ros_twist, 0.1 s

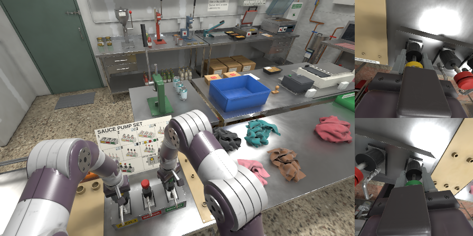R 417 -100 952, -1 0 -100, 48 -88 -1, 41. L 412 120 951, 0 0 -100, 6 -100 0, 41. Base. Camera 22 -23 1696, 73 -21 -65, -28 -96 0

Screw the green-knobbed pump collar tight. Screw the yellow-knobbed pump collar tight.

right_twist: {linear: {x: 0.000, y: 0.003, z: 0.000}, angular: {x: -0.03, y: -0.02, z: -2.24}}
right_gripper: {position: 0.031}
left_twist: {linear: {x: 0.001, y: 0.002, z: -0.004}, angular: {x: 0.02, y: 0.00, z: -2.23}}
left_gripper: {position: 0.033}
cmd_vel: {linear: {x: 0.000, y: 0.000}, angular: {z: 0.00}}
